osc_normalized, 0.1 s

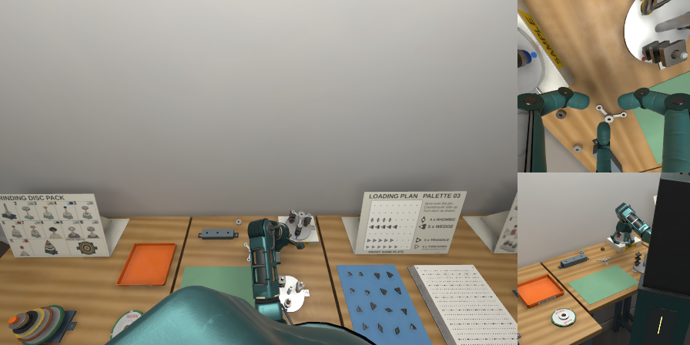R 336 261 952, 0 -1 -100, -99 11 0, 42, tips 0 -29 137, 25 14 136, -25 14 136. Base. Head 50 46. Camera 81 61 1729, 45 53 -72, 76 -65 0

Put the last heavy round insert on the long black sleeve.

[0.060, 0.118, -0.049, -0.003, -0.003, 0.066, 0.44, 0.000, 0.000, 0.000, 0.000, 0.000, 0.000, 0.000, 0.000, 0.000, 0.000, 0.000, 0.000, 0.000, 0.000]
